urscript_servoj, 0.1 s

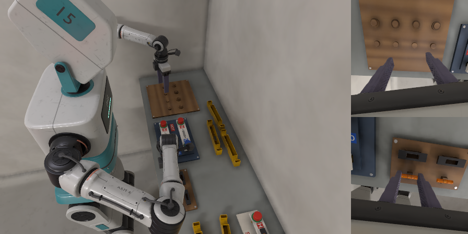R joints 81 33 -103 118 -105 78 -98, 346 -101 24, 0 0 -100, 11 -99 0, 39. L joints 107 88 -114 116 -92 84 -135, 354 428 108, 0 0 -100, 30 -95 0, 80. Torso joints 384. Base. Camera 325 -643 991, 6 68 -73, 99 -10 -2
servoj([1.4130, 0.5696, -1.8038, 2.0622, -1.8400, 1.3585, -1.7145]) # right
rq_move(177) # right
servoj([1.8727, 1.5316, -1.9856, 2.0219, -1.6118, 1.4632, -2.3486]) # left
rq_move(96) # left
set_torso([0.384])
set_base([0.000, 0.000, 0.0000])

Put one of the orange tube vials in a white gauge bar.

servoj([1.4331, 0.5724, -1.7868, 2.0746, -1.8132, 1.3764, -1.7128]) # right
rq_move(185) # right
